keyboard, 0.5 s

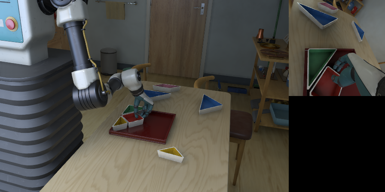R 0 630 1180, -18 98 -10, 81 20 55, 18, tips 15 30 125, 24 63 125, 6 63 125, -10 41 64, -22 40 58. Base. Camera 1413, 1 41 91, 100 -3 0

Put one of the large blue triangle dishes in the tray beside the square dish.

> d44 r37 s26 k1 e14 j1 x1 ring 0 -1 2 little 1 0 1
